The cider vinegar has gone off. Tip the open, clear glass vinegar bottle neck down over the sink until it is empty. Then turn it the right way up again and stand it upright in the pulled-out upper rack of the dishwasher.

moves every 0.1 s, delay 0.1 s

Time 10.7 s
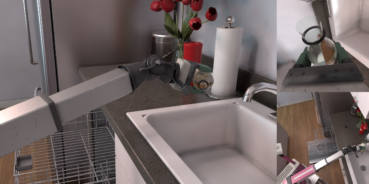C519 R558574492594525522473596507068e491566467

R500496499518503496500
R500496498519503497500
R500496498518503497500
R500496499518502496500
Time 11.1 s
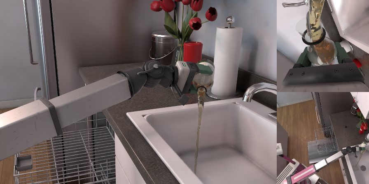C519 R558574491596514522479592533068e491570467

R500497499518502496500
R500497499518501497500
R500496499519501497500
R500496499519501496500
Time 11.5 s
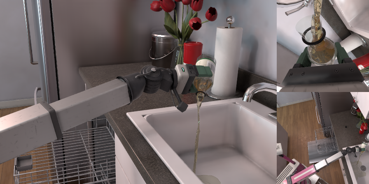C519 R558573492597503523484580558068e490574467

R499496499518500496500
R499497499518499497500
R500497498519499498500
R500497498519499498500
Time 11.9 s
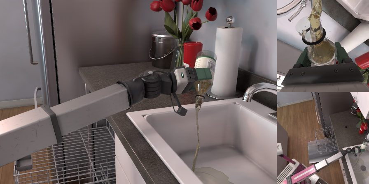C519 R558572492597493523486562577068e490578467

R500497499518498498500
R500497499518498498500
R500497499519498499500
R500497499519497499500
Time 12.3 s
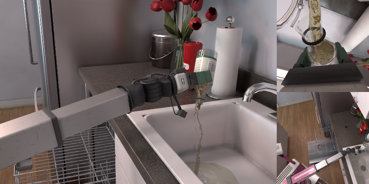C519 R558572492596485522485539591068e490581467

R500497498519497500500
R500497498518497501500
R500497499517497501500
R500498499516497501500
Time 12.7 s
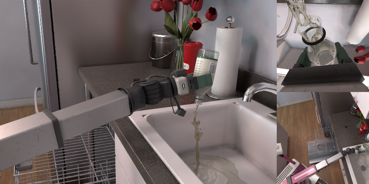C519 R558571492595480522480513597068e491583467

R500498499512497501500
R500498499508498501500
hold
hold
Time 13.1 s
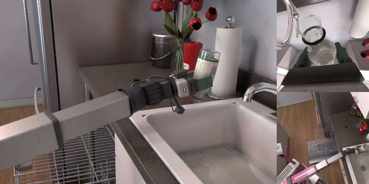C519 R558571492595479522477500597067e491584467

hold
hold
hold
hold
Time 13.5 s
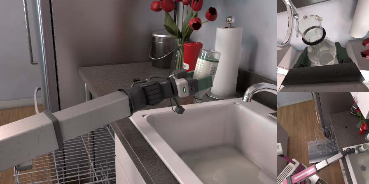C519 R558572492595479522477500597067e491584467

hold
hold
R500498499497500500500
R500498499494501499500
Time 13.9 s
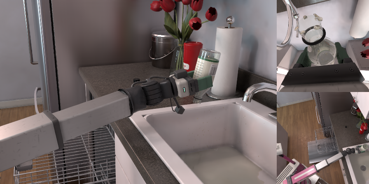C519 R558572492595479522477502597067e491583467

R500498499488503498500
R500499499482504498500
R500499499475505499500
R500499498470505500500
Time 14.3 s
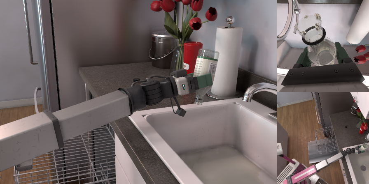C519 R558572492596484522484534593067e491582467

R500499499469504501500
R500499499470503502500
R500499499471502503500
R500500499471501504500
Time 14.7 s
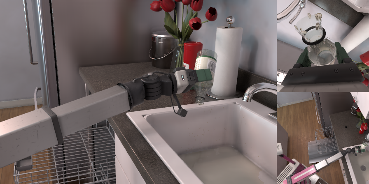C519 R558572492597495523486567573067e490577466

R500501499471500505500
R500500499471499505500
R499500499470497505500
R499500499468496506500
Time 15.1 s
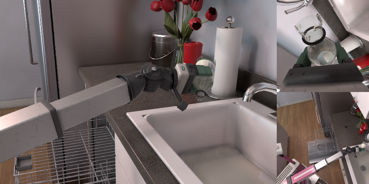C519 R558574492596513523479591537067e490571466

R498501499466494506500
R494500500464491505500
R488500501462489504500
R478500504460486502500
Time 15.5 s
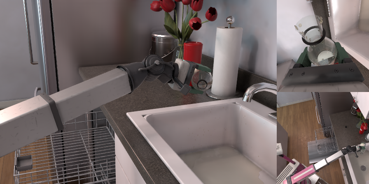C519 R555575492592532522472594482067e490563467

R468500507460483499500
R456499510462481495500
R447499513463479492500
R442499514463478490500
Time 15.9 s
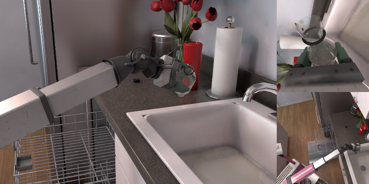C519 R537575496588540526491568427067e475561469

R440499516464478489500
R439499516467479489500
R438499516471480490500
R438499516476482491500
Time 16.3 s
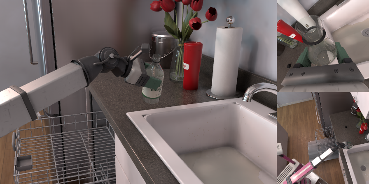C519 R510576503585540533526523406067e450561470

R438499516482484492500
R438499516488487495500
R438499516493489497500
R439501518497490498500
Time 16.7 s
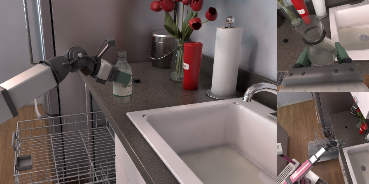C519 R482576510581541542546501411067e427562471

R440504520500491499500
R441508523501492500500
R444513526501492501500
R448519529501492501500
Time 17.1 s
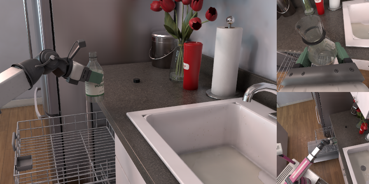C519 R456580520576540552557500417067e406567474

R451524532501491500500
R456529536501492500500
R463533538500493500500
R469537540500493500500
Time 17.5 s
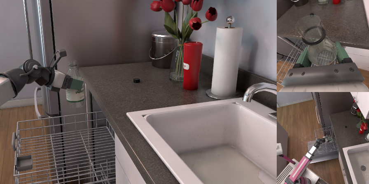C519 R436594535569540560566499425067e392578483

R474540540501494501500
R480543540501495501500
R486545541500495501500
R489546541500496500500
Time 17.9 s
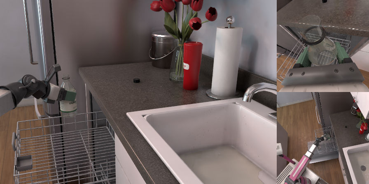C519 R427613552564540566572500430067e386594497

R490547540500496500500
R491547540500496500500
R491546540500497501500
R491545540500497501500
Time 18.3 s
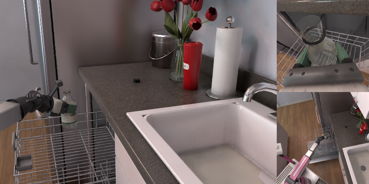C519 R422634570560540569575500434067e384613513

R491546538500497500500
R492548535500497500500
R493549530
R495546521500499500500
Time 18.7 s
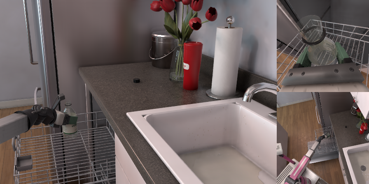C519 R418656586558540571578500437067e382632528

R497542511500499500500
R498532504
R500522500
R500514499
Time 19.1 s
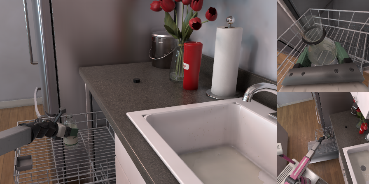C519 R417672590557540572578500438067e382646532

R500509499
R500505499
R500503499
hold
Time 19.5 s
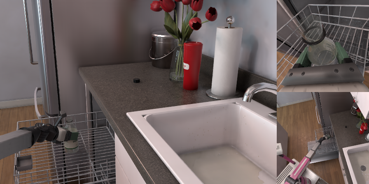C519 R417675590557540572578500438068e382649532

hold
R501503499499500501527
hold
hold
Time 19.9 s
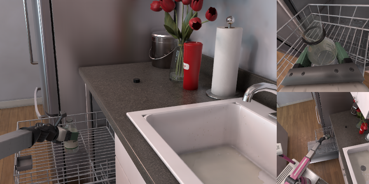C519 R417675590557541572578500438076e382649532

R500501499
R499497498
R498495496
R495492492
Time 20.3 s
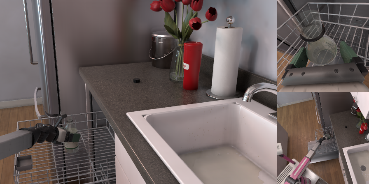C519 R417676589557541571578500438094e382649531

R489486486
R484480481499500501500
R481474476496500504500
R479469474492500507500
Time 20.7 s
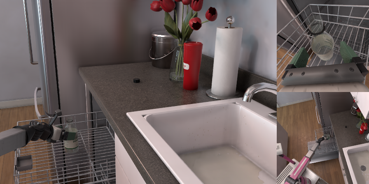C519 R411668581556544570578500438094e377641524

R479466474489500509500
R481463476488500510500
R483462478488500511500
R484462479488500510500
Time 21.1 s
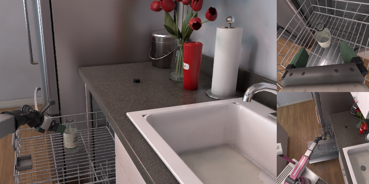C519 R402653571548564560578500438094e372619517

R486466482491500508500
R489472486494500505500
R493481491496500503500
R496488494
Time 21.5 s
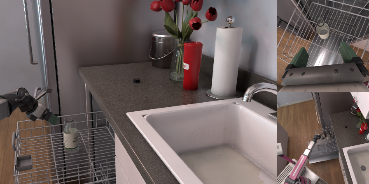C519 R397642565542574553578500438094e370605515

hold
R500497498500500500500
hold
hold
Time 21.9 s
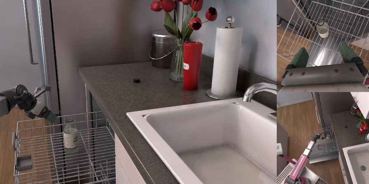C519 R397641564542574552578500438094e370604514

hold
hold
hold
hold
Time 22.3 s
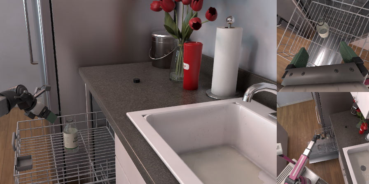C519 R397641564542574552578500438094e370604514

hold
hold
hold
hold
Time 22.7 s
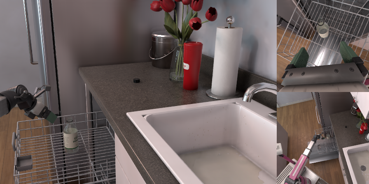C519 R397641564542574552578500438094e370604514

hold
hold
hold
hold
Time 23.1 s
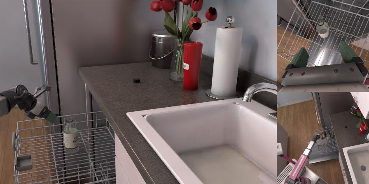C519 R397641564542574552578500438094e370604514

done
